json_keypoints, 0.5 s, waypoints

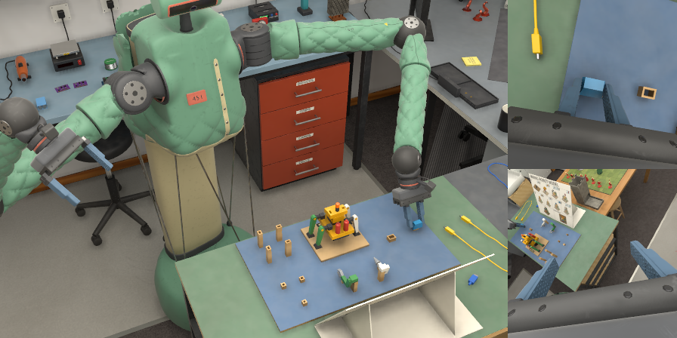R 576 -550 550, 63 38 -67, 47 -88 -6, 110. L 795 350 40, 44 -11 -89, -24 -97 0, 33. Base. Camera 1599 -787 1395, -64 42 -65, 58 81 -4
{"right": {"points": [499.8, -596.5, 630.3, 545.1, -493.3, 553.4, 606.7, -607.5, 546.1]}, "left": {"points": [742.7, 363.0, 147.1, 789.0, 324.6, 39.9, 801.4, 375.9, 39.9]}, "base": [0.0, 0.0, 0.000]}

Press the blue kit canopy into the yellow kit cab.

{"right": {"points": [499.6, -596.4, 630.6, 544.9, -493.2, 553.5, 606.4, -607.5, 546.3]}, "left": {"points": [724.5, 336.1, 204.3, 774.7, 313.2, 97.3, 779.5, 333.1, 97.3]}}
